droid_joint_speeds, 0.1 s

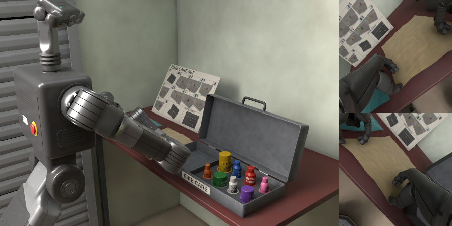R joints 53 14 -79 105 19 -84 67, 418 55 21, -1 0 -100, 96 27 -1, 37, tips 15 21 124, 24 73 125, 6 73 125, -10 40 66, -22 39 59. L joints 11 43 -19 118 31 -72 25, 432 265 19, 0 0 -100, -99 15 0, 37, tips 15 -20 125, 23 -72 125, 6 -73 125, -10 -40 66, -22 -39 60. Torso joints 304. Base. Camera -392 -1177 736, 56 76 -34, 80 -60 -2

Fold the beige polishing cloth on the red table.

[-0.01, 0.00, -0.01, -0.02, -0.02, 0.02, 0.00, 0.61, 0.000, 0.000, 0.000, 0.000, 0.000, 0.000, 0.000, 0.000, 0.000, 0.000, 0.000, 0.000, 0.000, 0.000, 0.000, 0.00, -0.01, -0.01, -0.02, -0.01, 0.02, 0.00, 0.61, 0.000, 0.000, 0.000, 0.000, 0.000, 0.000, 0.000, 0.000, 0.000, 0.000, 0.000, 0.000, 0.000, 0.000, 0.000, 0.000, 0.000, 0.000, 0.00]
